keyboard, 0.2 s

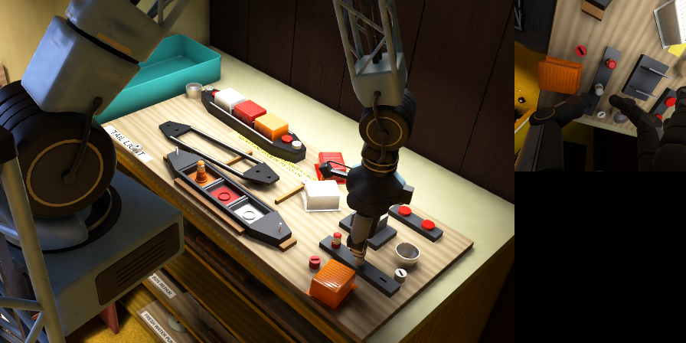R 235 728 778, 3 100 6, 46 -7 88, 31, tips 0 -28 176, 30 124 157, 0 26 178, -30 124 157. Base. Camera 827, 2 60 80, 100 -4 0

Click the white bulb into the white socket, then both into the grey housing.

> a1 f2 x1
